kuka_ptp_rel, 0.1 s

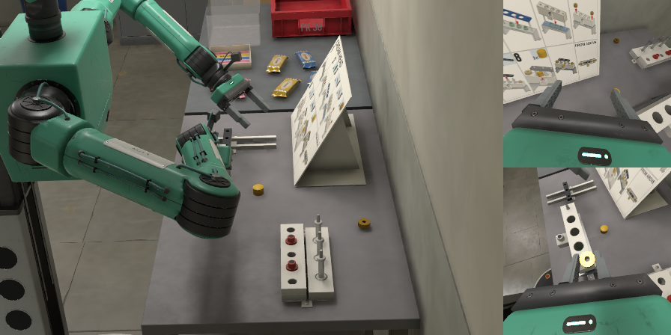R joints 80 31 -105 130 47 -40 -147, 390 64 165, 12 69 -71, 99 -17 1, 28. L joints 37 91 -68 130 -150 17 46, 482 350 159, 69 -40 -60, -50 -87 1, 96. Torso joints 706. Base. Camera 558 -1699 1195, -4 86 -51, 100 2 -5

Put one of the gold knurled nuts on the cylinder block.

R: PTP_REL {A1 -0.09, A2 -0.36, A3 -0.17, A4 -0.07, A5 -0.11, A6 0.05, A7 -0.20}
R: GRIP(0.0)
